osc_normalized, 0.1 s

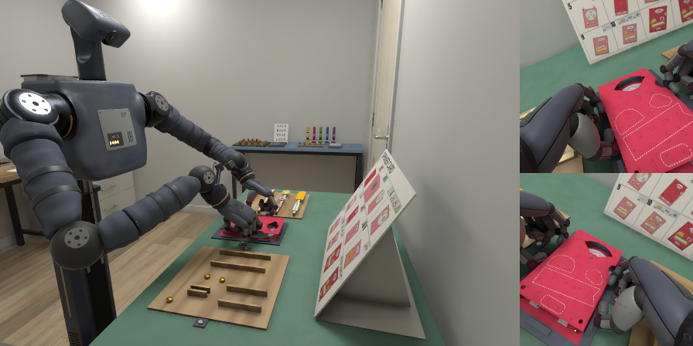R 481 51 16, -15 31 -94, 98 19 -10, 17, tips 17 24 106, 17 70 108, 7 44 75, -10 40 66, -21 39 60. L 497 181 14, 6 -34 -94, -100 -6 -4, 17, tips 17 -24 106, 17 -70 107, 6 -43 74, -10 -41 66, -22 -39 60. Camera 798 -727 412, -31 92 -24, 95 31 -2

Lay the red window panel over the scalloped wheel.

[-0.014, -0.002, -0.005, 0.000, 0.000, 0.000, 0.64, 0.000, 0.000, 0.000, 0.000, 0.000, 0.000, 0.000, 0.000, 0.000, 0.000, 0.000, 0.000, 0.000, 0.000, 0.000, -0.015, 0.001, -0.008, 0.000, 0.000, 0.000, 0.66, 0.000, 0.000, 0.000, 0.000, 0.000, 0.000, 0.000, 0.000, 0.000, 0.000, 0.000, 0.000, 0.000, 0.000, 0.000]
